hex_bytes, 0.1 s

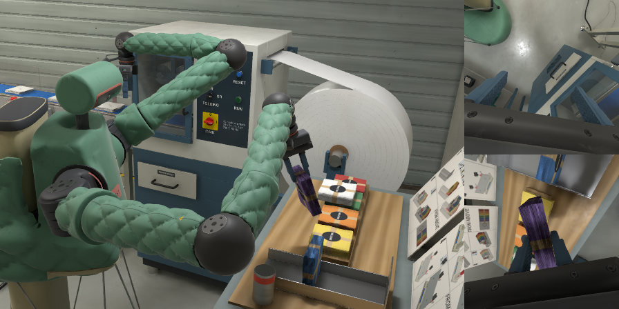R 217 568 1244, 37 93 -2, -92 36 -18, 31. L -426 554 2011, 0 100 0, -3 0 100, 110. Base. Camera 837, 2 38 92, 100 -4 0

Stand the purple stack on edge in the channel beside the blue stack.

95B83A7E67777C296BC0A8047FB7FD800800800000800800800
